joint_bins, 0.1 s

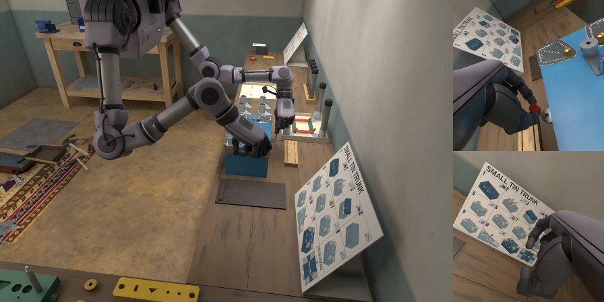R joints 1 28 127 20 -86 21, 463 -360 1124, 4 2 -100, 100 -9 4, 15, tips 15 25 109, 23 67 110, 5 43 74, -11 40 66, -27 38 59. L joints 32 -5 63 33 -89 -71, 552 116 953, -10 -3 -99, -23 97 -1, 3, tips 15 -34 124, 21 -59 125, 5 -45 63, -12 -43 56, -28 -40 51. Torso joints 637. Base. Camera 492 -1092 1623, -11 83 -55, 99 14 0

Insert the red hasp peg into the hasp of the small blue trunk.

128 128 128 128 128 128 40 128 128 128 128 128 128 128 128 128 128 128 128 128 128 128 128 128 128 128 128 128 1 128 128 128 128 128 128 128 128 128 128 128 128 128 128 128 128 128 128 128
